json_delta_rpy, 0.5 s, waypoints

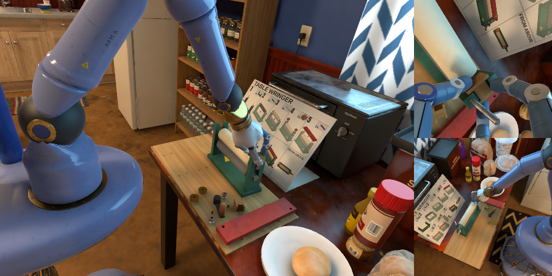R 578 -36 171, 57 0 -82, 43 -85 30, 28, tips 0 -25 147, 17 10 144, -20 11 147. Base. Camera 101 -522 606, 44 74 -51, 88 -46 9

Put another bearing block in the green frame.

{"arm": {"position": {"x": -11.1, "y": -0.6, "z": 17.8}, "grip": 0.27, "thumb": {"thumb_x": 0.0, "thumb_y": -2.9, "thumb_z": -0.1}, "index": {"index_x": 5.4, "index_y": 3.2, "index_z": 1.5}, "middle": {"middle_x": -4.6, "middle_y": 2.4, "middle_z": 0.0}}, "base": {"forward": -0.3, "left": 0.2, "turn_left": 0.0}}
